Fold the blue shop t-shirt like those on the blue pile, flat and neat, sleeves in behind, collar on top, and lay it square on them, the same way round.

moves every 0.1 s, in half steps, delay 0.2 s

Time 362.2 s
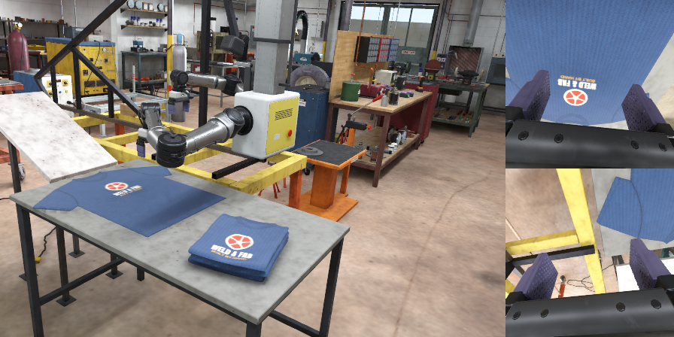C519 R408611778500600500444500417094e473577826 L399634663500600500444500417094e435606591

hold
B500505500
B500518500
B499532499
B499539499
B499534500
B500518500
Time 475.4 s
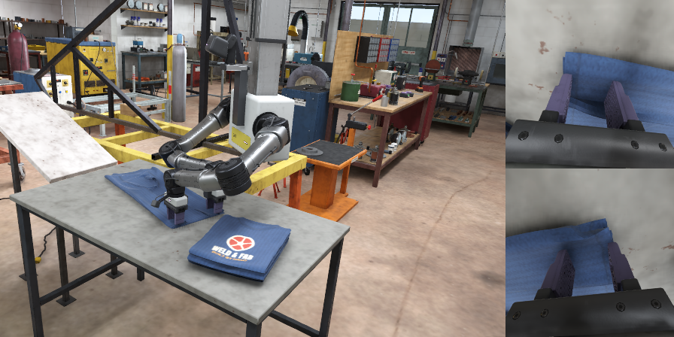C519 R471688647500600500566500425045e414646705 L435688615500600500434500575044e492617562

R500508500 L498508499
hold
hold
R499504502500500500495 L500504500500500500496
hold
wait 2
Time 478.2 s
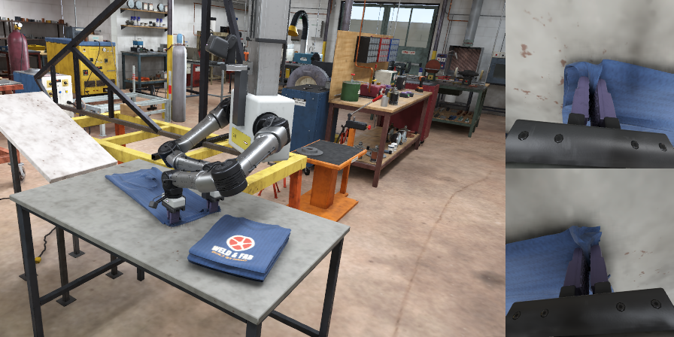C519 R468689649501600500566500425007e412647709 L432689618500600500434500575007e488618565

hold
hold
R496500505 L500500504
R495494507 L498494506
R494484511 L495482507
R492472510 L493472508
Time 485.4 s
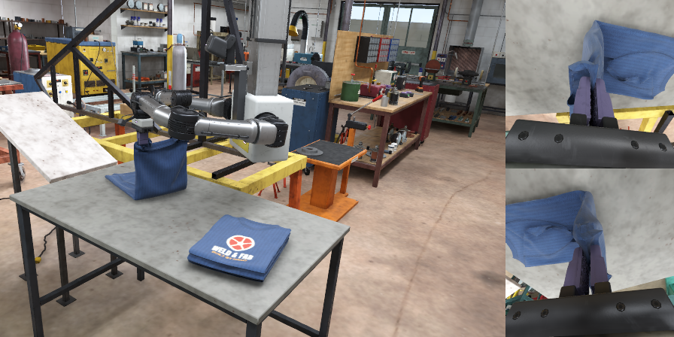C519 R425624699500600500566500425007e390593770 L389624667500600500434500575004e442585605

R501500482500494500500 L508500473500494500500 B500500485
R501500482500494500500 L508500473498494499500 B500500484
R501500480500494500500 L508500471498494499500 B500500483
R502500478500494500500 L510500470500494500500 B500500482
R503500478500492500500 L510500468500492498500 B500500481
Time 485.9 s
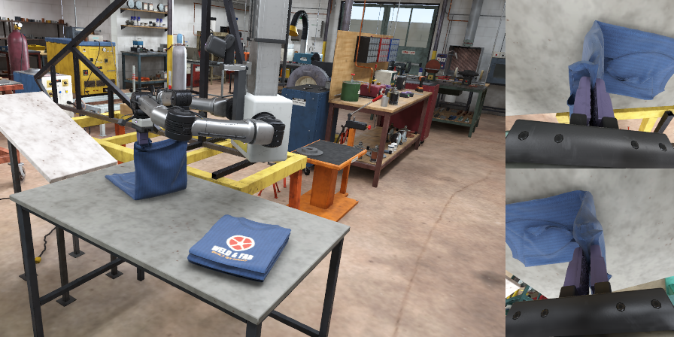C519 R425624699500600500566500425007e392593772 L389624667500600500434500575004e440585603

R503500478500492500500 L512500466500492498500 B500500480
R501500476500492500500 L512500466500492500500 B500500479
R501500474500492500500 L511500466500492500500 B500500479
R503500474500492500500 L511500463500492500500 B500500479
R502500474500492502500 L511500461500492500500e520492467 B500500478
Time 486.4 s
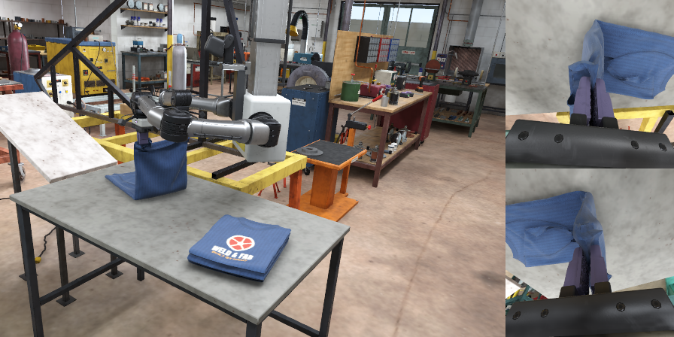C519 R425624699500600500566500425007e396593773 L389624667500600500434500575004e436586600

R502500472498492502500 L512500461500490500500e519496467 B500500477
R502500472498490500500 L514500460500490500500e521496465 B500500477
R501500472500490500500 L513500459500490500500e520498466 B500500476
R501500470500492500500 L512500459498490500500e519500468 B500500476
R503498470500492500500 L514498459500490500500 B500500475
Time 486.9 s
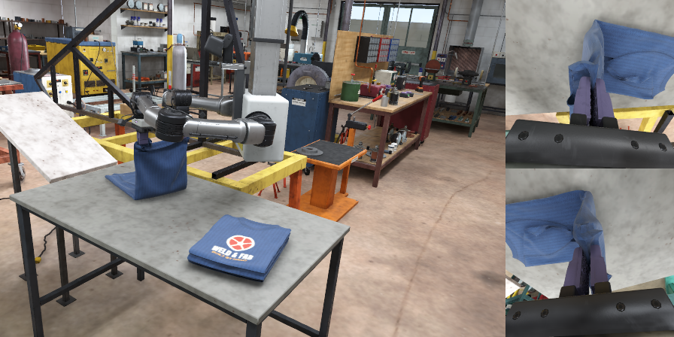C519 R425624699500600500566500425007e401593775 L389624667500600500434500575004e432585598

R502498470500490500500 L513500459500490500500 B500500475
R504500470500490500500 L514500457500490500500 B500500475
R503500468500490500500 L513500456500492500500 B500500475
R502500468500490500500 L513500456500490500500 B500500474
R502500468500490500500 L514500456498490500500 B500500474
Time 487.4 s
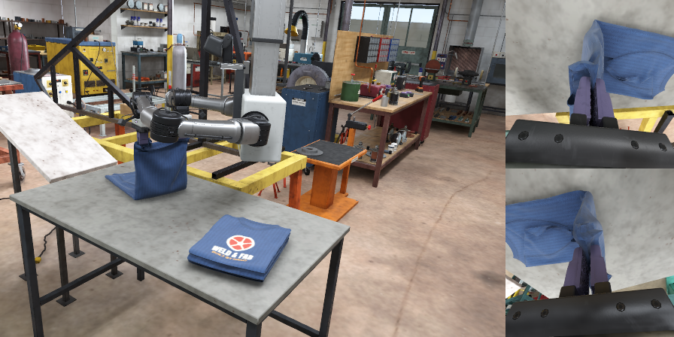C519 R425624699500600500566500425007e406593777 L389624667500600500434500575004e428586596

R501500470500490500500 L515500456500490500500 B500500474
R503500470500490500500 L514500455500490500500 B500500474
R504500468500490500500 L513500457500490498500 B500500474
R503500468500490500500 L513500457500490498500e525498464 B500500474
R501500470500490500500 L514500456500490500500e526496463 B500500474
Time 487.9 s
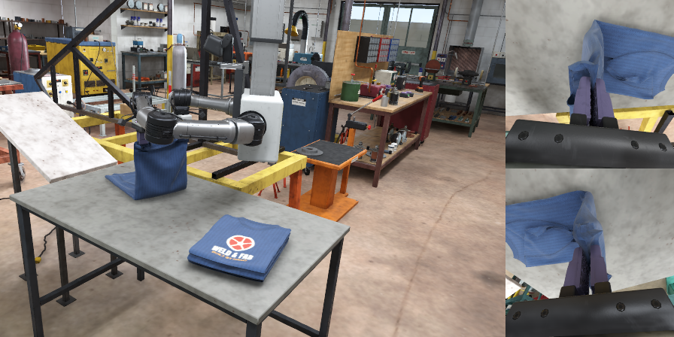C519 R425624699500600500566500425007e412593778 L389624667500600500435500576004e424587594

R502500469500490500500 L515500456500490500500e528494462 B500500474
R502498469500490500500 L514500458500490500500e527502462 B500500475
R501498469500490500500 L513498457500490500500e525504466 B500500475
R501500471500490500500 L513500459498490500500e526504463 B500500476
R502500471498492500500 L512500459498490500500e526502464 B500500476
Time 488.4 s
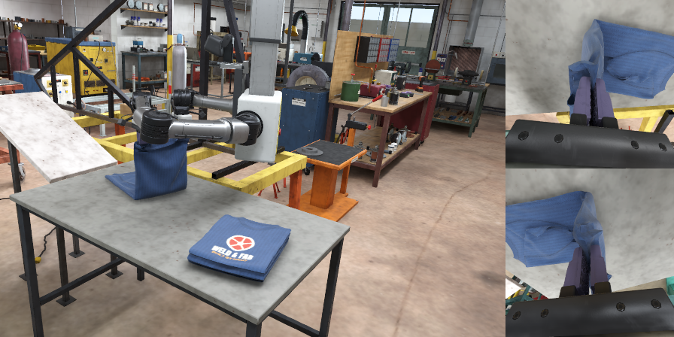C519 R425624699500600500566500425007e417592779 L389624668500600500435500576004e420587592

R502500471498492500500 L512500459500490500500e525504466 B500500476
R503500470500490500500 L513500460500490500500e527502465 B500500476
R503500472500490500500 L513500462500492500500 B500500477
R503500474500492500500 L512500461500492500500 B500500478
R501500475500492500500 L510500464499492498500 B500500478
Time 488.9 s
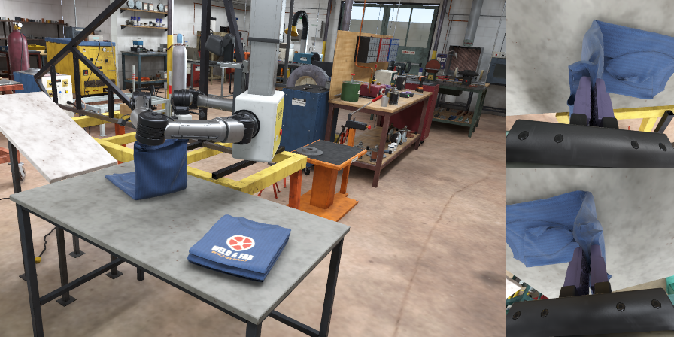C519 R425624699500600500566500425007e423592780 L389624668500600500435500576004e417587592

R502500474500492500500 L510500465499492498500 B500500479
R500500475500492500500 L510500465500492500500 B500500480
R502500476500492500500 L512500466500492500500 B500500480
R503500478500494500500 L511500466500492500500 B500500481
R500500478500494500500 L510500470500494500500 B500500482
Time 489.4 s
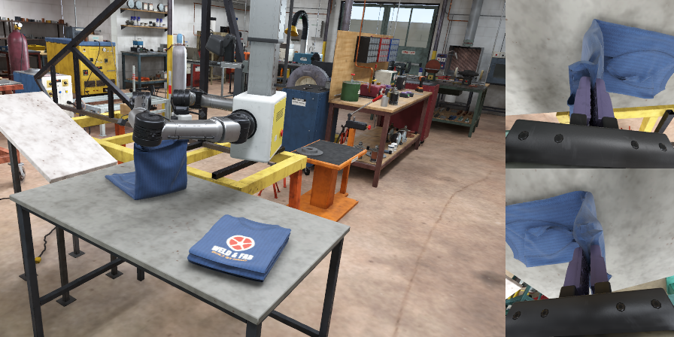C519 R425624699500600500566500424007e427592780 L389624668500600500435500576004e415588591

R500500478500494500500 L508500471500494500500 B500500483
R502500480500494500500 L508500471498492501500 B500500483
R503500481500494500500 L508500473498494501500 B500500484
R502500484500494500500 L507498475500494500500 B500500485
R500500485500494500500 L505498478 B500500487
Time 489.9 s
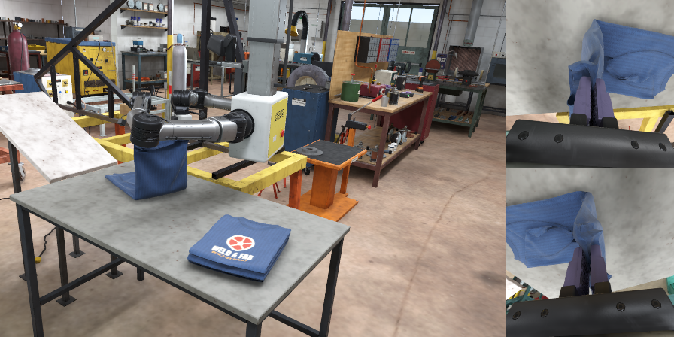C519 R425624699500600500565500424007e431592780 L389624668500600500435500576004e413589591

R500498485 L506500480500496500500 B500500488
R500498487500496500500 L507500481500496500500 B500500488
R501500488500496500500 L505500482500494500500 B500500489
R501500488500496500500 L504500485 B500500491
R501500488 L503500485500496500500 B500500492
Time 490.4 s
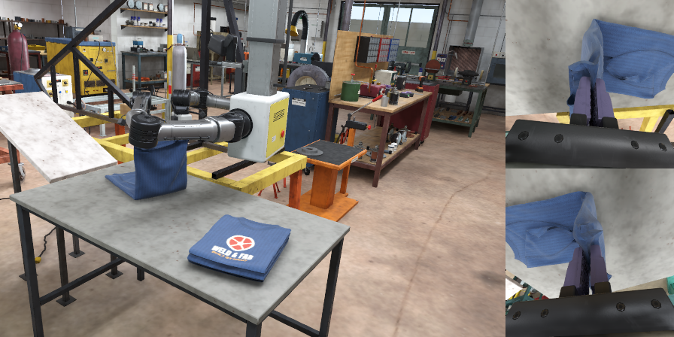C519 R425624700500600500565500424007e434591780 L389624668500600500435500576004e412590591

R500500491500498500500 L504500487 B500500493
R501500493500498500500 L503500489 B500500494
R500500496 L503500492500498500500 B500500495
R500500496500498500500 L501500493 B500500496
R500500496 L502500495 B500500497
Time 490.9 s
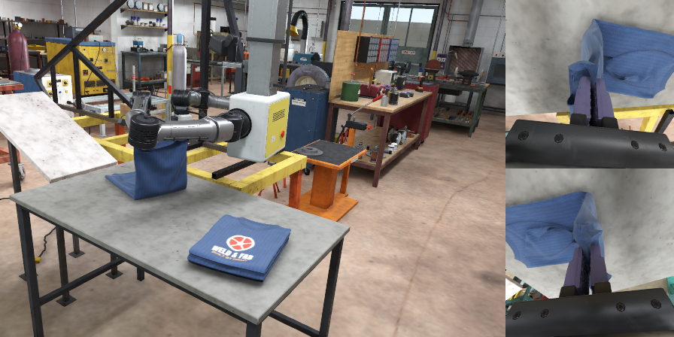C519 R425624700500600500565500424007e435591780 L389624668500600500435500576004e411590590

hold
hold
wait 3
R496500502e501490502 L496500500500498500500
R491500505500498500500e502484504 L492500502
R487498509e504478511 L489500508497498499500
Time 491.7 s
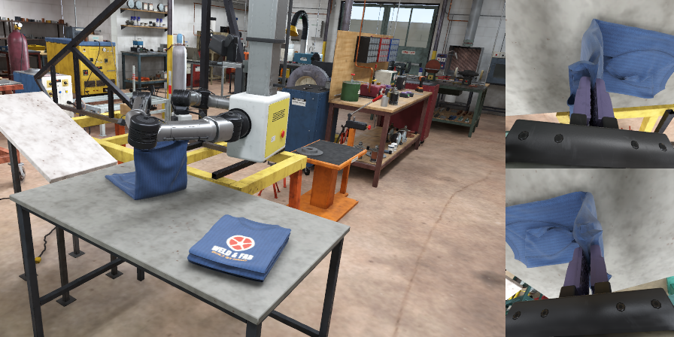C519 R425624700500600500565500424007e436591780 L389624668500600500435500576004e411590590

R485498515e505482518 L487500514
R480500522497500499500e505494522 L482500521497500499500
R476500527496500497500e506504528 L476500527499500498500
R472500531496500497500 L472500531496500497500
R467500536496500497500 L467500536496500497500
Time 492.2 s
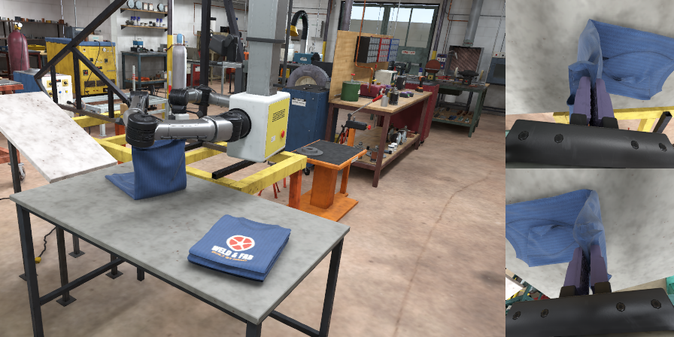C519 R421624704501600498566498425007e437588784 L385624673501600499434502575004e407590596

R465502540496500497500 L465500540496500497500
R464504542495500496500 L463502541496500497500
R464508542 L463508541496500497500
R463514541496500497500 L463516541495500496500
R465522540495502496500 L465522540495500496500
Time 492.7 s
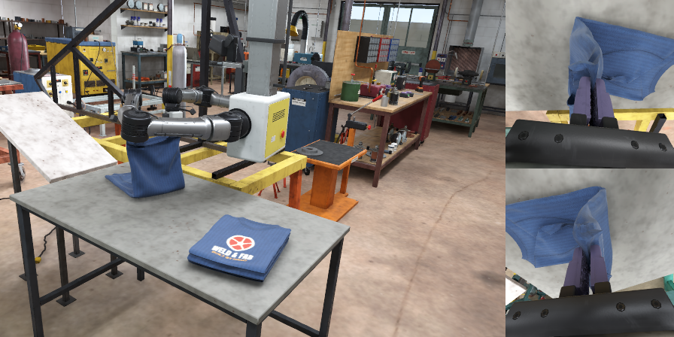C519 R411625714504600495566493425007e439591792 L375625683504600495434506575004e399590608

R465528540495502496500 L465528540496500497500
R466532539495500496500 L466532539496500497500e478504551
R467534536 L467534536495500496500
R469534535496500497500 L467534536495500496500
R469534535495500496500 L468536533496500497500
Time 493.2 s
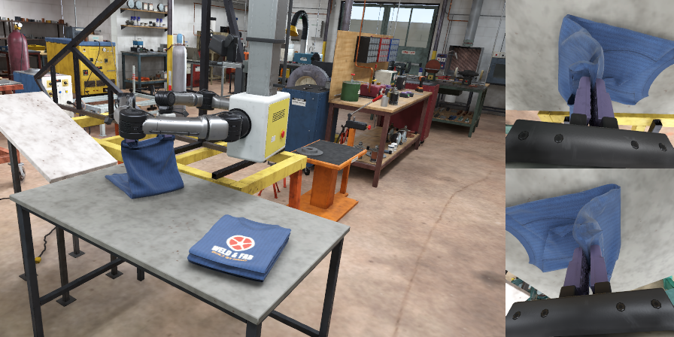C519 R402632725508599491566488425007e441597798 L366632693508599491434512575004e393591621

R471536534495500496500 L472536531496500497500
R472538531496500497500 L473536530496500497500
R472540529496500497500 L473540530496500497500
R475542530495500496500 L473542530496500497500
R475544530495502496500e506522506 L474546528495500496500
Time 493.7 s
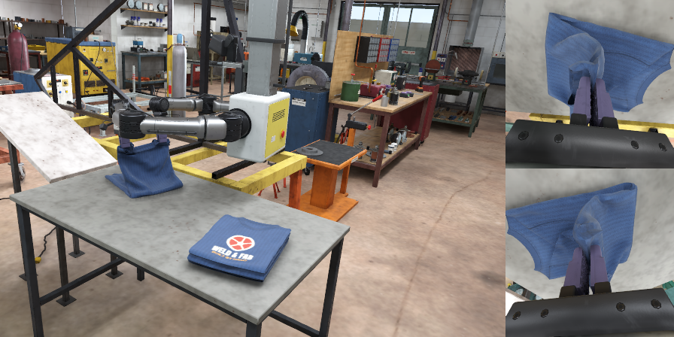C519 R395642733511599487565483426007e443604801 L359642702511599488435516574004e389596634

R476548527496502497500e505520504 L476546527494500497500
R477548524496500497500 L476548527495500498500
R479550525495500496500 L478548526496500497500
R478548523 L478548523496500497500
R480550522496500497500e502536492 L480550522496500497500
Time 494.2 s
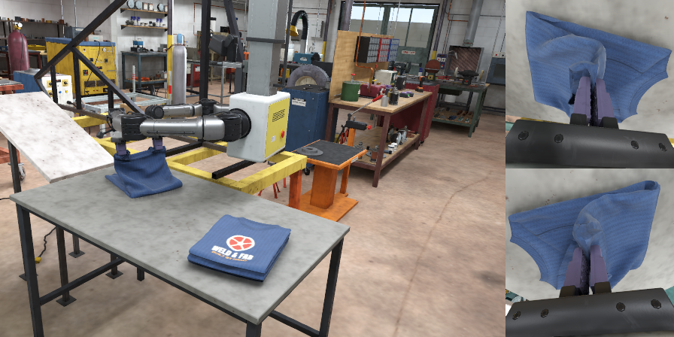C519 R389654741515598483564478427007e444610801 L352654709514598484435522573004e387602647

R481548519496500497500 L481550519496500497500
R484550520495500496500 L483550519496500497500
R483550519496500497500 L483550519496500497500
R484552520496500497500 L483552519496500497500
R485550518496500497500 L486550517496500497500
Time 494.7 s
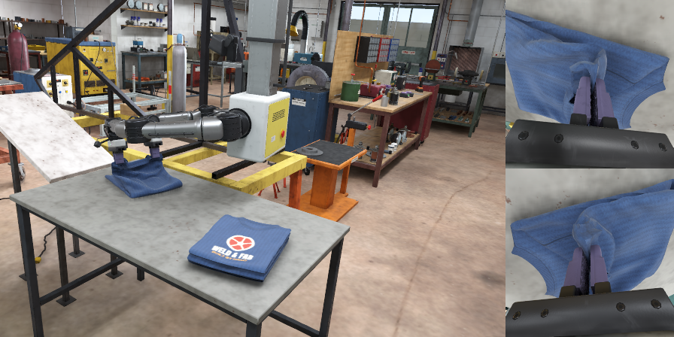C519 R384668746517596480564473428007e445618799 L347668714517597480436526572004e388609659

R487548514 L487548514496502497500
R490542510499500498500 L489542513496502497500
R491536509498500496500 L491536509
R493528508 L495528507
R496522505 L496522505497500499500
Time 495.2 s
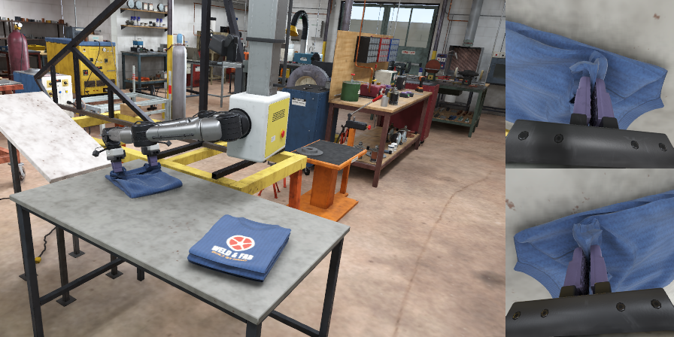C519 R380680750520595478563470428007e445624794 L344679718520595478437530572004e391616672

R496516502 L496516502
R497510504 L497510504
hold
R500502500497500499500
hold
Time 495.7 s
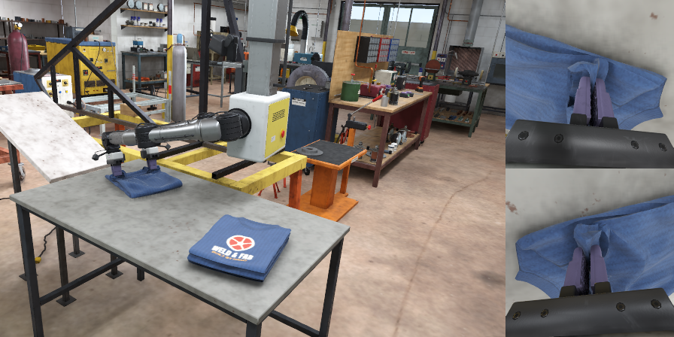C519 R380683751520595477563470428007e445626793 L343683719520595477437531571004e393618677

hold
R500500500503500501509 L500500500502500499512
R500500500503500501516 L498500501503500501519
R498500501501500502500 L498502501
R497500504502500504521 L498502501502500504521
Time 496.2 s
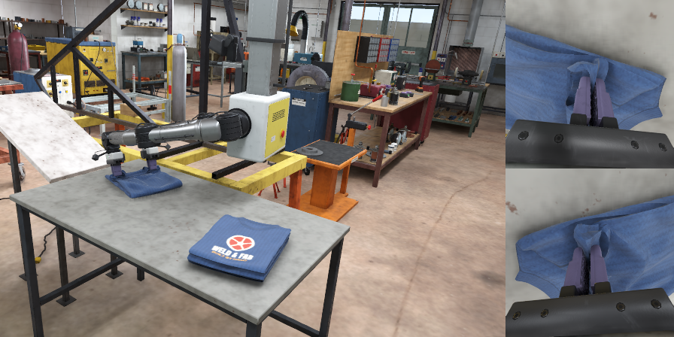C519 R380683751520595478563470428007e445626793 L343683719520595478437530572007e393618676

R497500504504500503500 L497502504504500503500
R497502504505500504500 L496500505505500504500e496492493
R495502503505500504500 L496500505505500504500
R495500507505500504500 L496500505505500504500
R494500506505500504500 L495502507505500504500
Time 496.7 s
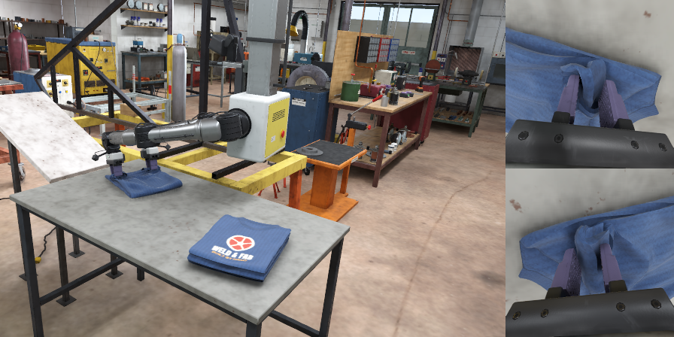C519 R379684752517597481564474428028e445626793 L342683720517597480436526573028e392617675

R493502508507500505500 L493502508507500505500
R491504509508500507500 L491502512508500507500
R488504511509500509500 L488502511509500509500
R489504513509500509500 L489504513509500509500
R489502513509500509500e497488504 L489504513509500509500
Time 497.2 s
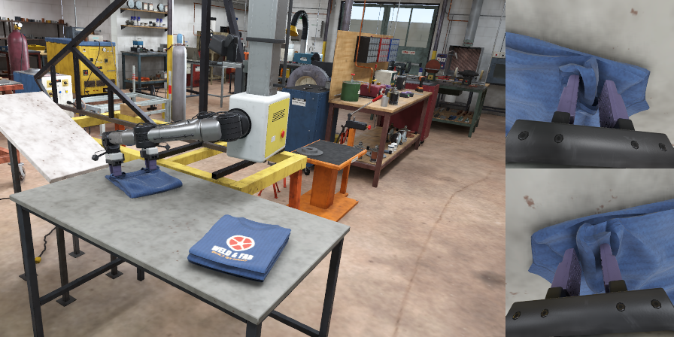C519 R377684754512598487565483426028e444625794 L340684723511598487435517574028e392617674

R491504512508500507500 L489504513508500507500
R491502512508500507500 L488502511508500507497
R489502513508500507500 L490504510508500507509
R489502513509500509500 L490504510509500509500
R490504510508500507500 L491504512509500509500
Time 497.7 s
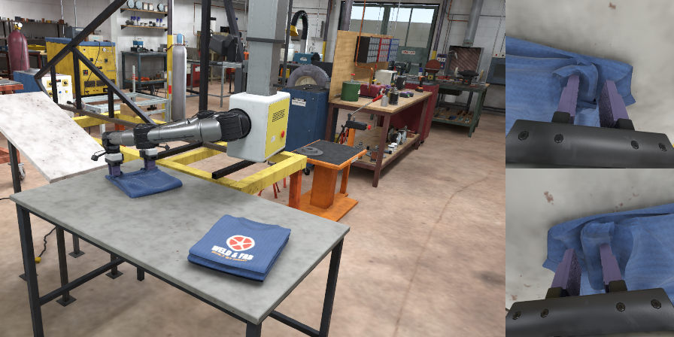C519 R374685758505600495566493425028e444623794 L337685726505600495434507575028e392618673

R490504510507500508500 L491502512508500507500
R491502512507500508500 L491504512508500507500
R490502515508500507500 L489504513508500507500
R489504513508500507500 L489504513508500507500
R490504510508500507500 L489502513507500508500
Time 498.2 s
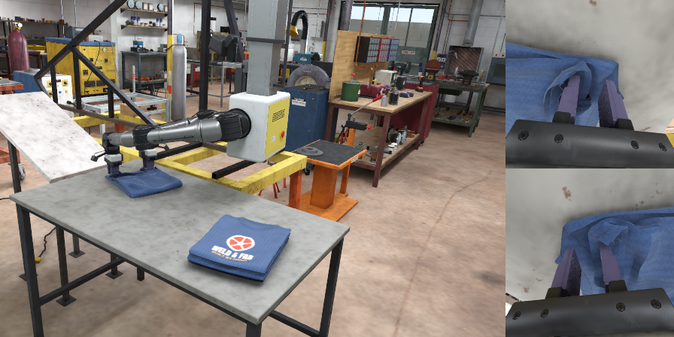C519 R371686761498600502566503425028e444622794 L335686729498600502434497575028e392619672

R490502510508500507500 L490502510506500506500
R490500510506500506500 L491502512507500505500
R489498513506500506500 L489500513507500505500
R489496513506500506500 L489496513506500506500
R491494512505500504500 L490494510506500506500
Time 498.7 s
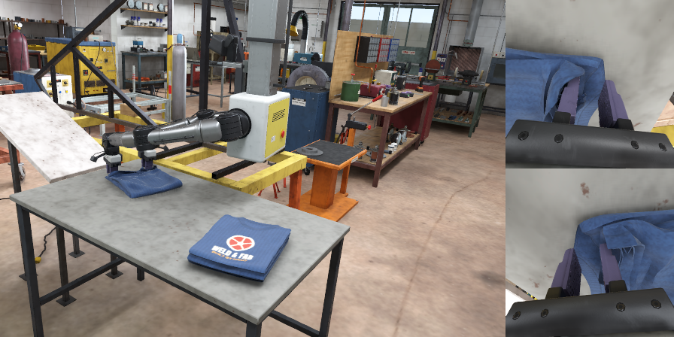C519 R368686764493599508566511425028e444621794 L332686732493599509435489575028e392620673

R491492509505500504500 L491492509505500504500
R496490505505500504500 L496490505505500504500
R498488501505500504500 L498486501505500504500
R502486499505500504500 L501484497505500504500
R501482497505500504500 L501480497505500504500
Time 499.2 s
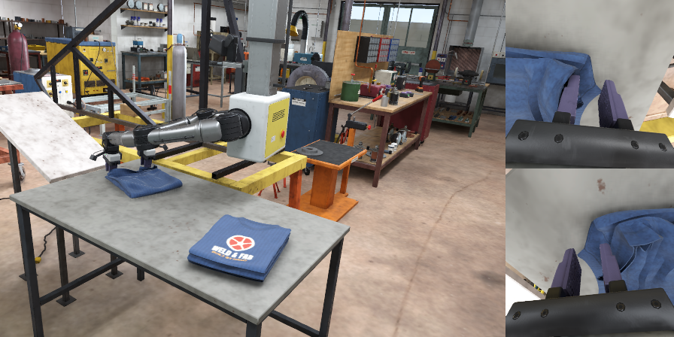C519 R367684766488599513565517426028e443620795 L330684734488598513435483574027e392619671

R503476496504500503500 L504478498e494482476
R504472498504500503500 L504474495504500503500
R506470494504500503500 L506470494504500503500
R507470492504500503500 L506468490504500503500
R511466487e499474510 L509466488504500503500
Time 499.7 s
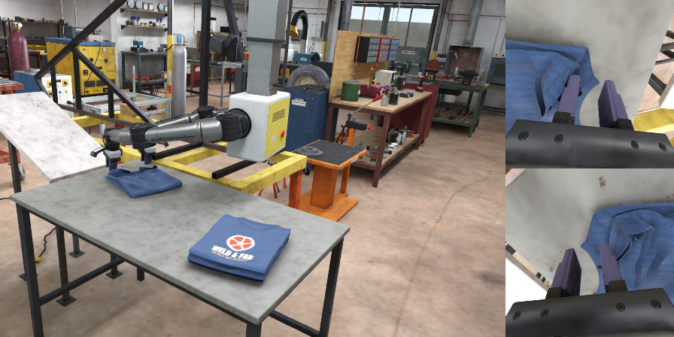C519 R367677765485598516564522427028e444616797 L331677733485598516436478573027e389615664

R511464487501500502500 L511466487
R507476492501500502500 L509476491
hold
hold
hold
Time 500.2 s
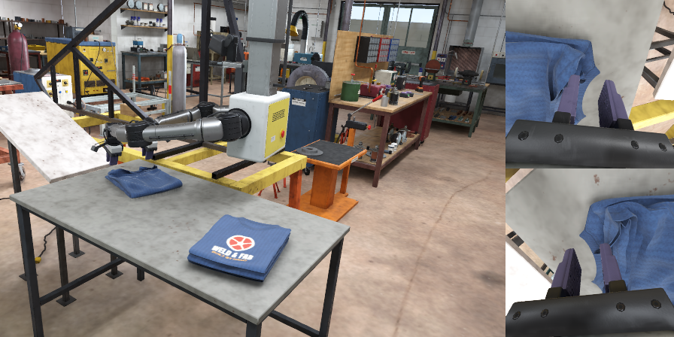C519 R369671762484597518564524427028e444612799 L333671730484597518436476573027e388612657

hold
hold
R503500496 L502500499501500502500
R506498494503500501500 L504498495
R510496490 L508498489503500501500
R513494486504500503503 L512496484504500503503
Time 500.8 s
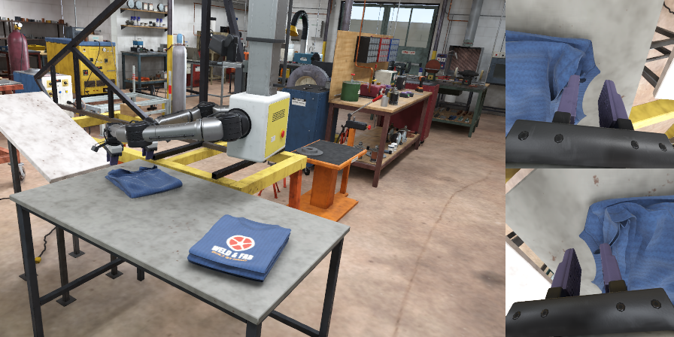C519 R370671762484597518564524427028e444612799 L334671730483597518436475573027e388612656

R518494479505500504500 L519494476505500504500
R524494473505500504504 L523492471505500504505
R530492468506500506500 L528492464505500504500
R533490464506500506500 L532490462507500505506e507488430
R535490460506500506500 L534490459508500507500
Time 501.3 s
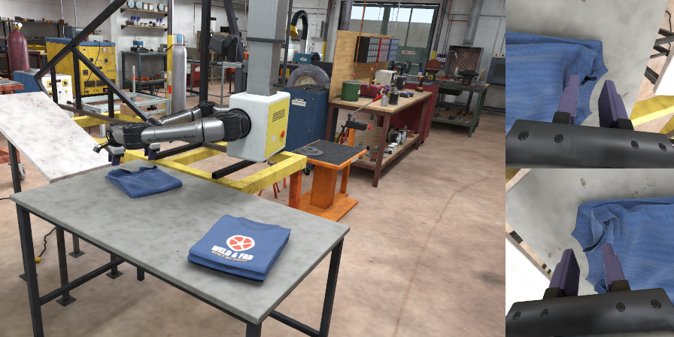C519 R375669756480595522563530429032e444611800 L339669724480595522437470572027e389611644

R536492458508500507504 L534492459508500507508
R536492458508500507500 L534492459507500505500
R537494459507500505500e491490484 L536494458507500505500
R537494459507500505500 L536494458507500505500
R537496459508500507504 L536496458508500507504
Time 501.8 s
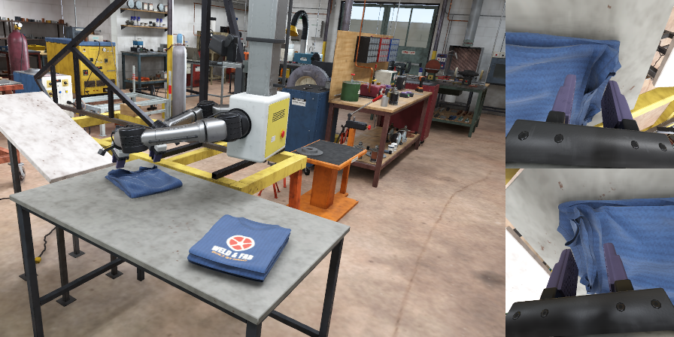C519 R385667745474592529561538431036e442609798 L348667713474592529439461569035e392609626

R537498459508500507500 L534496459508500507500
R537498459508500507500 L534498459507500508500
R537498459508502507500 L535498460508500507500
R537500459508502507505 L537500459508500507506
R538502457508500507500 L536502458508500507500
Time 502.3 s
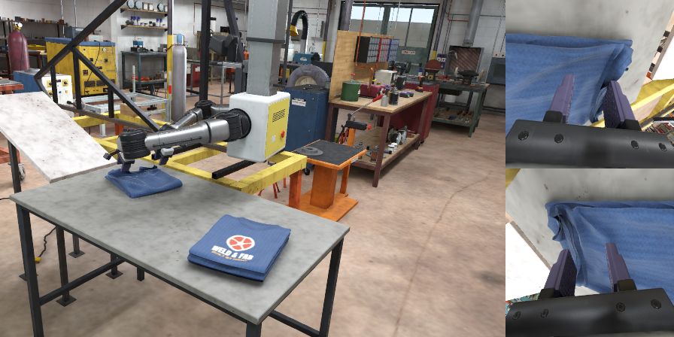C519 R394666734469588536558548434040e440609792 L357666702468588535442452566039e399609610

R538502457508500507503 L536502458508500507500
R536502458508500507500e490500460 L538504457508500507500
R537504459508500507503e489498454 L539504458509502509505
R537504459509500509500e488486452 L537506459509500509500
R537506459509500509503e487480448 L537508459508500507503
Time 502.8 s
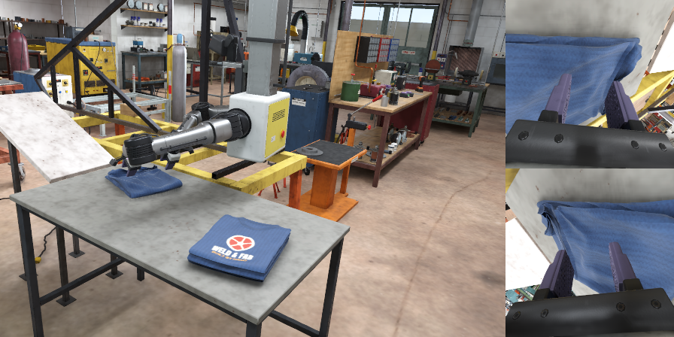C519 R404666723463583542554556438051e437610782 L367666690462582542446443562050e408609595

R535506460508500507500e490488444 L535508460508500507500
R535508460508500507500 L535508460508500507500
R535510460508500507500 L535510460508500507500
R535512460507500505504 L534514463507500505504
R533518464506500506500 L533518464506500506500
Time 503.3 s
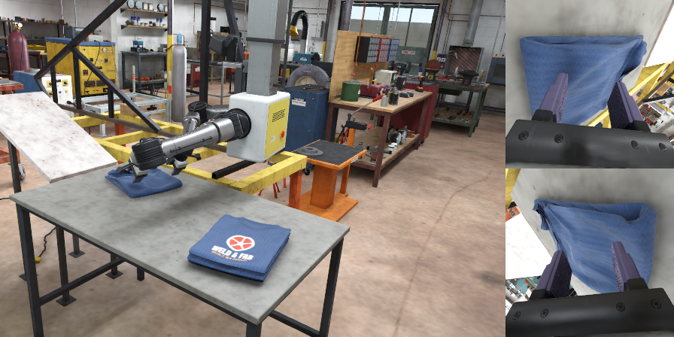C519 R414668712457576549550565443054e435609768 L376668680457576549450435557053e420608583

R530524468505500504500 L529524466505500504500
R526526472505500504500 L527526470505500504500
R522526474504500503500 L523526476
R516522480504500503500 L517522481504500503500
R513518486503500501503 L513516486504500503503
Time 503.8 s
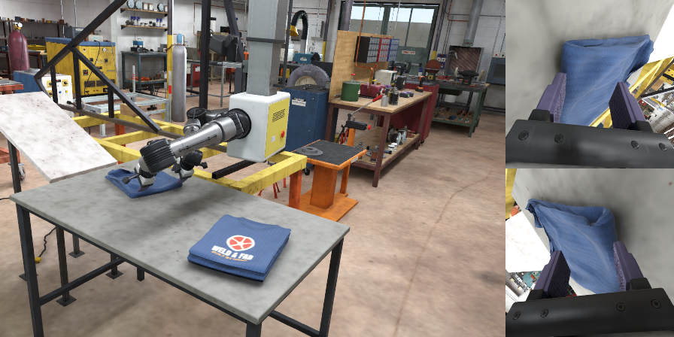C519 R421674704454572552547569446058e436615757 L384674671454572552452431554057e428607576

R509512491 L508512489
R506506494500500500500 L503508494
L501504497
R500502500
hold
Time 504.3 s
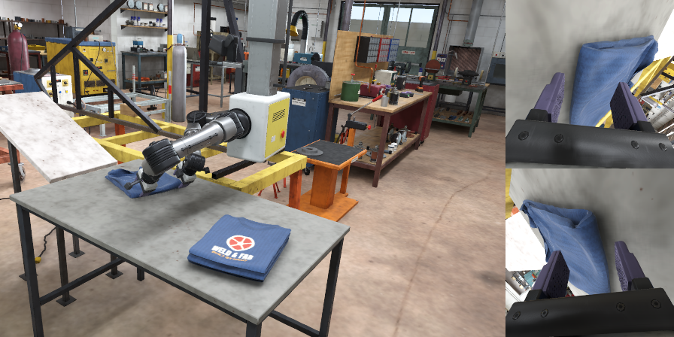C519 R423677702454571553547570447061e436617754 L386677669453571553453429553060e430607575

hold
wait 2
R500502500 L498502501
R498504501 L499506503
R497510504499500498500 L497512504499500498500
R496516505496500497500 L496516505496500497500
